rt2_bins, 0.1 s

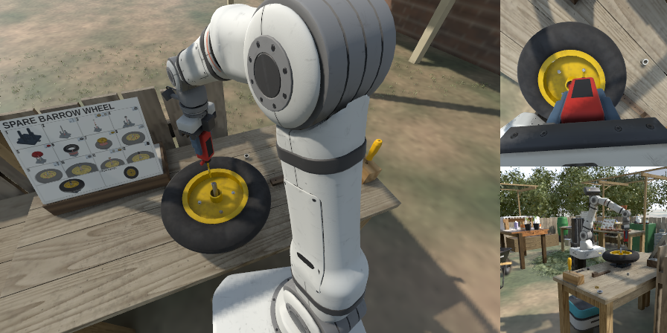R 491 218 308, 0 0 -100, 84 -54 1, 42. Base. Head -7 49. Camera 1 140 757, 65 -8 -75, -13 -99 0

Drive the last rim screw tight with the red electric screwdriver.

0 128 127 122 128 128 128 181 128 128 128 128 128
